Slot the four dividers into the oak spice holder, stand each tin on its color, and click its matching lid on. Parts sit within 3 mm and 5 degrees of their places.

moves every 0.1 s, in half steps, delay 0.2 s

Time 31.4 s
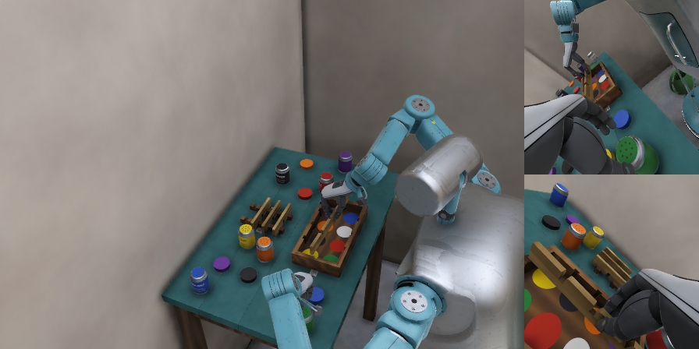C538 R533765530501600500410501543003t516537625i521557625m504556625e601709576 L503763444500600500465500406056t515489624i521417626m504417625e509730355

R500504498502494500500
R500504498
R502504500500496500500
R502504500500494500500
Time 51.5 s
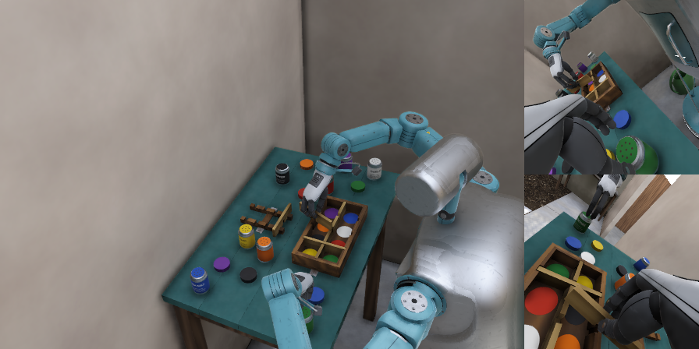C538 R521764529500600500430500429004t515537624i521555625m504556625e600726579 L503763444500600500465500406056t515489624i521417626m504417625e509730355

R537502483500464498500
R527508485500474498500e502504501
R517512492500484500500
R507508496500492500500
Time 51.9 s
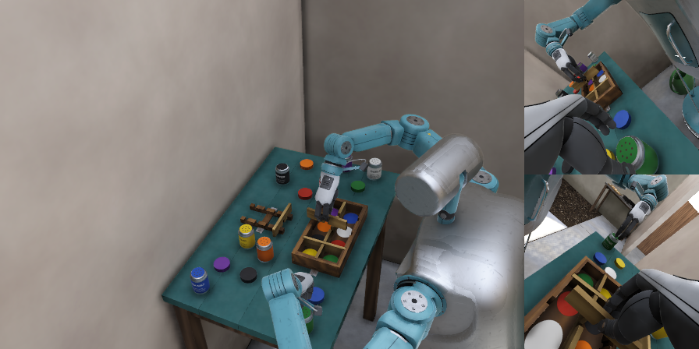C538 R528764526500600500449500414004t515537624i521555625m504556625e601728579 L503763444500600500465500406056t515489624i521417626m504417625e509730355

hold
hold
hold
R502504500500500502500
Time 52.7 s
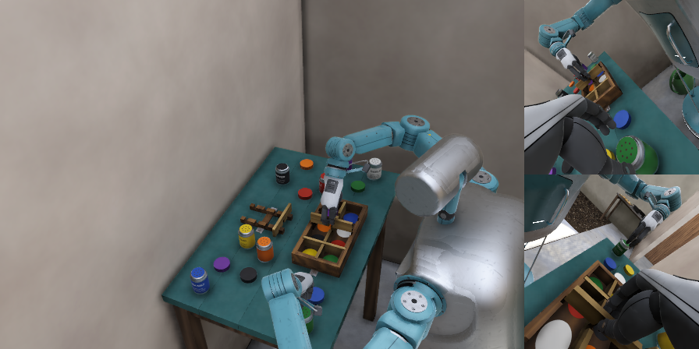C538 R531766524498600501456500410004t515537624i521555625m504556625e602729580 L503763444500600500465500406056t515489624i521417626m504417625e509730355

R502506500501500506500
R502508500501500504500
R502508500
R502508500
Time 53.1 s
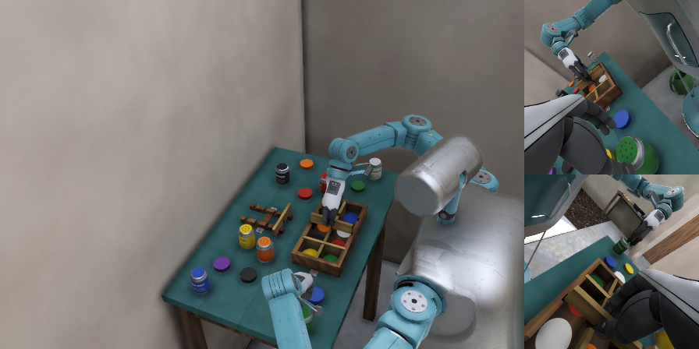C538 R531767524494600503455500411004t515537624i521555625m504556625e603729580 L503763444500600500465500406056t515489624i521417626m504417625e509730355

R502508500
R500508500497500497500
R498508500497500495500
R496508501497500495500
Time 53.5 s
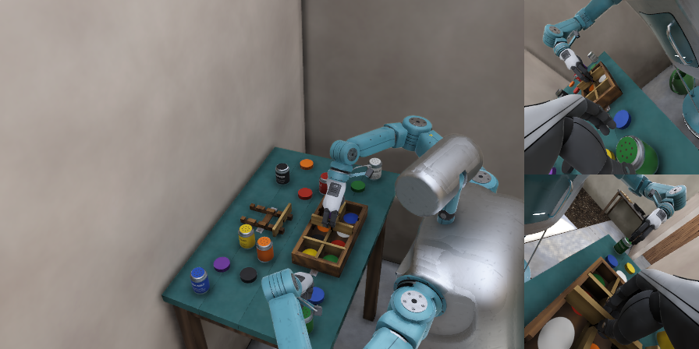C538 R531769524495600502455500411004t515537624i521555625m504556625e604730580 L503763444500600500465500406056t515489624i521417626m504417625e509730355

R498508500499500494500
R498508500
hold
hold
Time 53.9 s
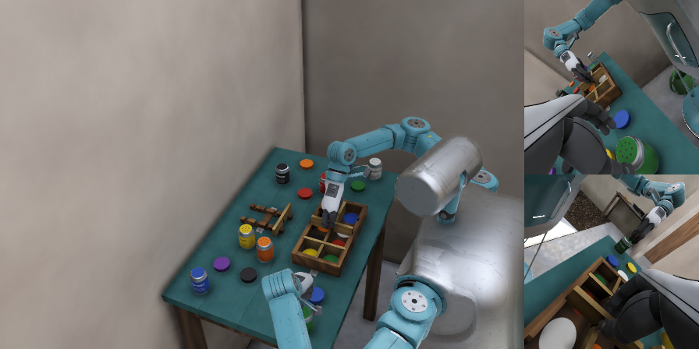C538 R531770524498600501455500411004t515537624i521555625m504556625e603731580 L503763444500600500465500406056t515489624i521417626m504417625e509730355

hold
R500504500t501509497i500494498m500497498
Rt500503499i500498499m500499499
Rt500499500i500501500m500501500
R500502502t500499500i500501500m500501500 L500500500
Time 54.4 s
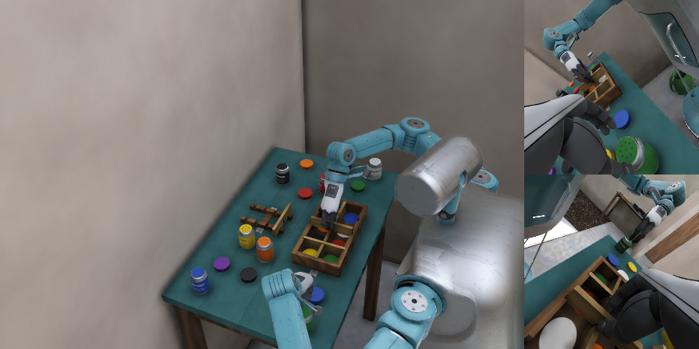C538 R531770524498600501455500411004t515536624i521556625m504556625e602731580 L503763444500600500465500406056t515489624i521417626m504417625e509730355

R500486502t500498500i500502500m500502500
R500470502t500498500i500502500m500503500
R502462501501500498500t500497500i500503500m500504500
R503468505503500497500i500504500
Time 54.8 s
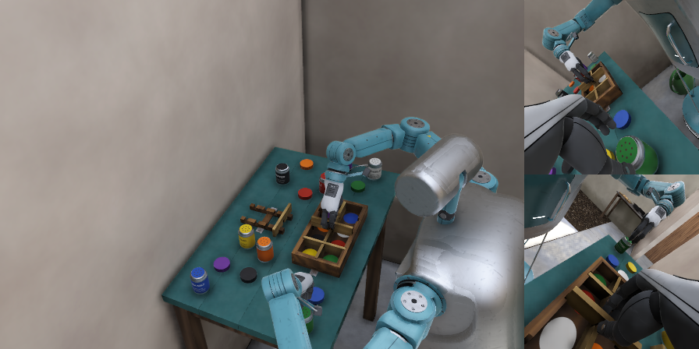C538 R531769524498600501455500411008t515534624i521558625m504558625e602731580 L503763444500600500465500406056t515489624i521417626m504417625e509730355

R504482509507500494500
R507494511509500494500m500501500
R506504509507500494500
R504512507505500497500
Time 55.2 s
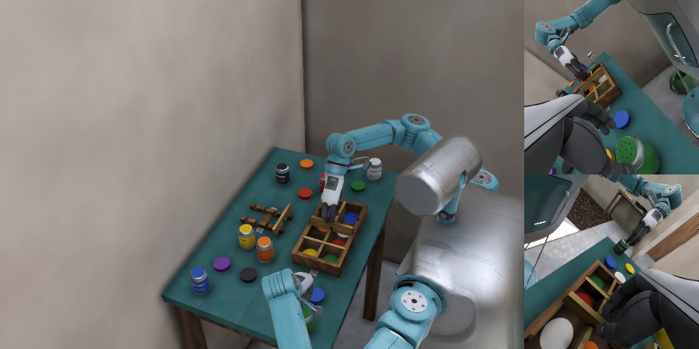C538 R532764526502600505455505411015t514532624i521562625m504562625e601726579 L503763444500600500465500406056t515489624i521417626m504417625e509730355

R503522505503500497500e500498500
R500528502
R500532500
R500534500500498500500
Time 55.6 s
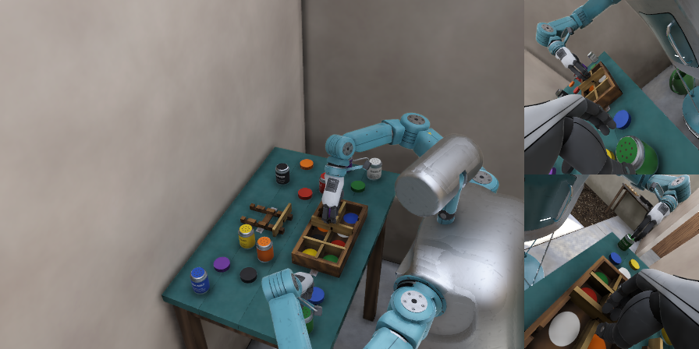C538 R533767527504600508455509411015t514532624i521561625m504562625e601726579 L503763444500600500465500406056t515489624i521417626m504417625e509730355

R500530502
R500530502i500502501
R500522502m501502501
R500514502t501500500
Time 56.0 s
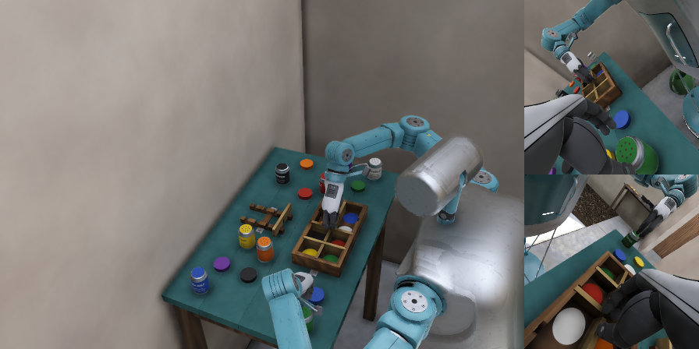C538 R533772527503600507456508411013t514532624i521560624m504561624e601729580 L503763444500600500465500406056t515489624i521417626m504417625e509730355

R501498504i500505502
R499478504501502498500i500506502
R491454506500512500500
R481438507500522502500i500501500
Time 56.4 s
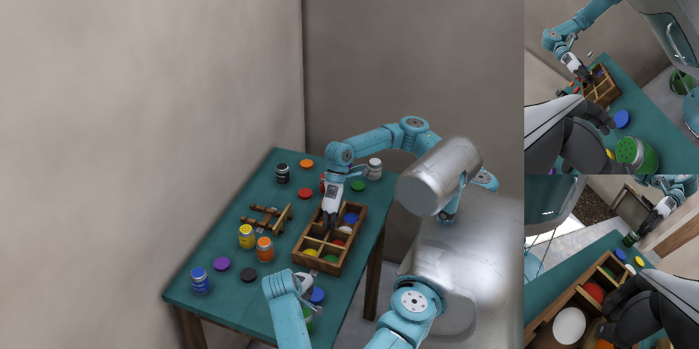C538 R533772528504600507456508411015t515532624i521562626m505563625e601729580 L503764444500600500465500406056t515489624i521417626m504417625e509730355

R472456511500532502500i500498499m499500500e499468496
R465484515498538500500e497478497
R463502517498540500500e500486498
R465506515499540502500
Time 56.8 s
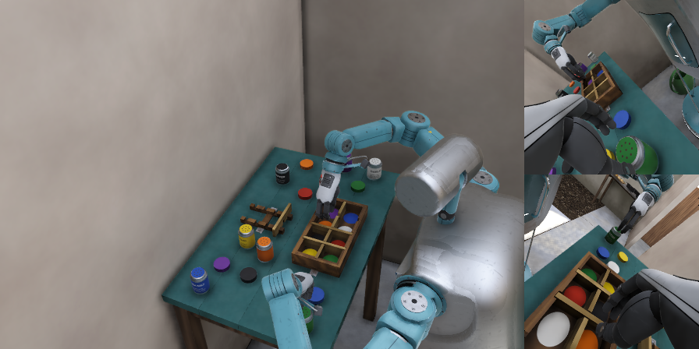C538 R527763530505600506438508422016t515532624i521563625m504563625e601723579 L503763444500600500465500406056t515489624i521417626m504417625e509730355

R465504515499540502500
R465506515499540502500
R465508515499540502500
R465506515499538502500
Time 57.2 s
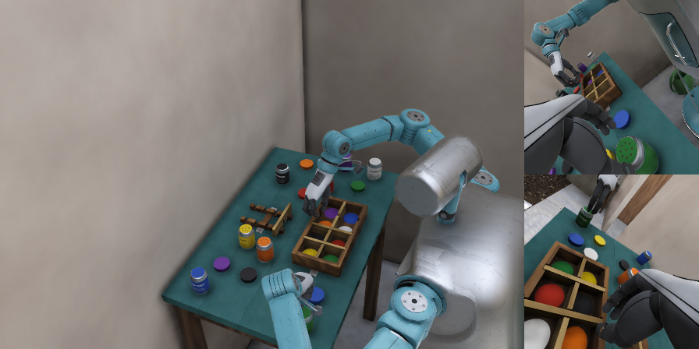C538 R521763532505600504420506440016t515532624i521562625m504563625e600722578 L503763444500600500465500406056t515489624i521417626m504417625e509730355

R465506515499538502500
R465506515500540502500
R465506515500540502500
R464506513501540504500
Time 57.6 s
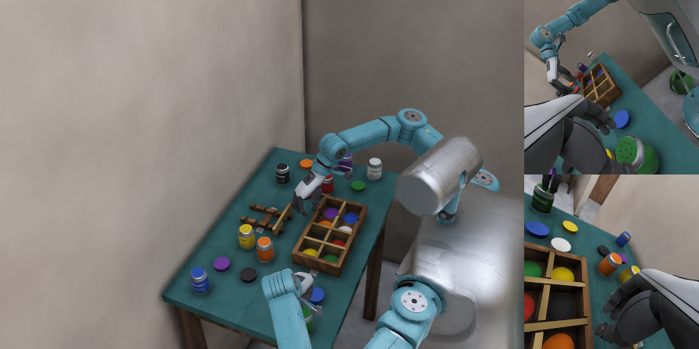C538 R512765536505600501405505468016t515532624i521562625m504563625e597720577 L503763444500600500465500406056t515489624i521417626m504417625e509730355

R465508515501540504500e480484486
R467508514500540502500e478486485
R465506515500540502500e475490483
R465506515500540502500
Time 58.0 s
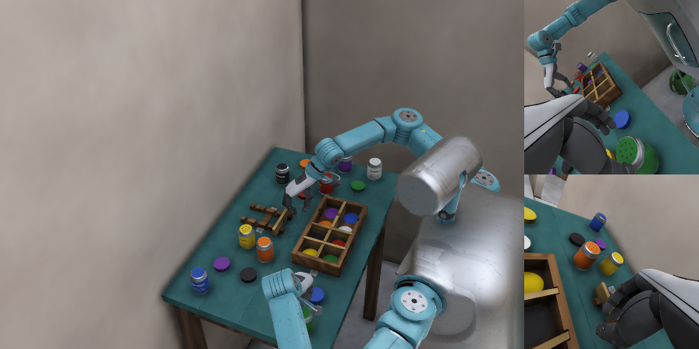C538 R506766538503600501400503493016t515532624i521562625m504563625e594719575 L503763444500600500465500406056t515489624i521417626m504417625e509730355

R465506515501540504500
R466508513501538504500
R468510512500538502500
R470512512500534502500
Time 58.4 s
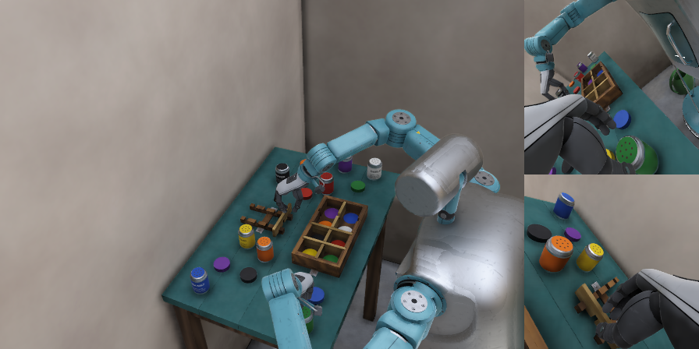C538 R497768542501600500403501525016t515532624i521562625m504563625e586717569 L503763444500600500465500406056t515489624i521417626m504417625e509730355

R478512510500526502500
R485514506500516502500
R493508504500508502500
R498504500
